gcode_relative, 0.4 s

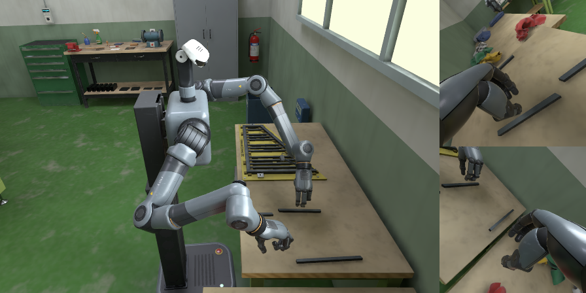R 300 -520 176, 5 2 -100, 98 18 5, 41, tips 17 18 124, 26 76 125, 6 76 125, -13 41 66. L 490 -209 74, -1 -6 -100, 15 99 -6, 19, tips 17 -29 124, 25 -64 125, 6 -65 124, -13 -40 67. Base. Camera 116 -1127 909, 4 86 -51, 100 -7 -4

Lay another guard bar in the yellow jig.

T1 G91 G1 X0.1 Y-0.1 Z-0.1 A0.0 B0.0 C0.0 S41.5
T2 G91 G1 X-0.1 Y0.1 Z0.1
M100 (base) 7.3 0.0 1.3
